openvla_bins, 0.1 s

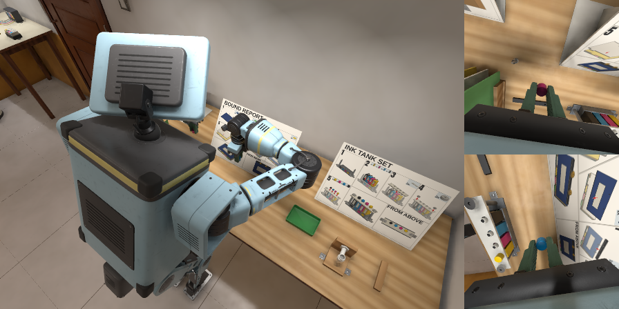R 29 14 1128, 1 63 77, 52 -67 54, 20. L -191 -124 1241, 2 64 77, 81 44 -39, 20. Base. Camera 1037, -1 -63 -77

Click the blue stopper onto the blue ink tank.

128 128 128 128 128 128 14 128 128 128 128 128 128 15 127 120 128
